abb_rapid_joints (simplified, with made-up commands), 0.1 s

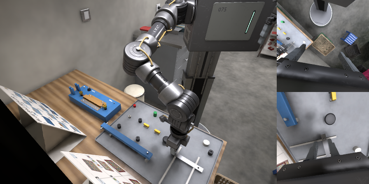R joints 76 32 -102 83 -70 -7 85, 531 -263 69, -4 2 -100, -83 56 4, 34. L joints 136 20 -87 140 -64 41 -140, 296 112 466, 0 0 -100, 0 100 0, 110. Torso joints 890. Camera 922 -393 714, -77 -5 -64, -5 100 -2
T_ROB_R: MoveAbsJ [76.2,31.6,-101.6,82.7,-70.1,-6.8,84.8], v10, fine, tool0;
T_ROB_R: g_MoveTo 33.9;
T_ROB_L: MoveAbsJ [136.2,20.4,-87.4,139.5,-64.0,40.8,-139.9], v10, fine, tool0;
T_ROB_L: g_MoveTo 110.0;
Set_torso [889.7];

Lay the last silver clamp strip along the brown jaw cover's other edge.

T_ROB_R: MoveAbsJ [74.6,24.2,-101.9,75.2,-68.4,-8.7,84.7], v300, fine, tool0;
T_ROB_L: MoveAbsJ [136.2,20.2,-87.4,139.5,-63.9,40.8,-139.8], v10, fine, tool0;
